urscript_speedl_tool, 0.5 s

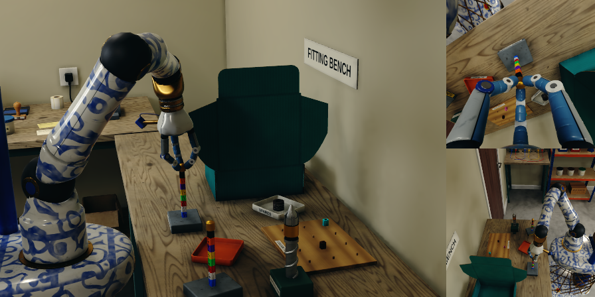R -121 535 1608, 10 99 8, 70 -13 71, 11, tips 0 -13 146, 11 6 145, -13 7 146. Base. Camera 1554, -1 30 96, 100 3 0

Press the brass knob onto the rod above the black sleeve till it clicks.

speedl(in_tool([-0.002, -0.002, 0.018, 0.00, -0.01, 0.00]), a=5)
rq_move(223)
set_thumb([0.000, 0.013, -0.010])
set_index([-0.016, -0.011, -0.017])
set_middle([0.017, -0.010, -0.019])
set_base([0.000, 0.000, 0.000])
